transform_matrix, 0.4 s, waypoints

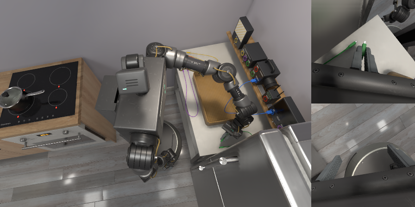R 121 -251 496, -27 -40 -88, -96 11 24, 110. L 516 -58 873, -36 -46 -81, -81 59 3, 8. Base. Camera 198 -327 1968, -13 41 -90, 99 11 -9
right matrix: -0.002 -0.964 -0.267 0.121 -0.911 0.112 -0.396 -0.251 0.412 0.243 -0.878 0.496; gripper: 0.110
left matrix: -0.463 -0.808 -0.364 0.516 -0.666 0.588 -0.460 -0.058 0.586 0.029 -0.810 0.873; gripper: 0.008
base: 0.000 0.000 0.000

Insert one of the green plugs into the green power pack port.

right matrix: -0.002 -0.964 -0.267 0.121 -0.911 0.112 -0.396 -0.251 0.412 0.243 -0.878 0.497
left matrix: -0.011 -0.895 -0.446 0.495 -0.623 0.355 -0.697 -0.052 0.782 0.270 -0.562 1.019; gripper: 0.001
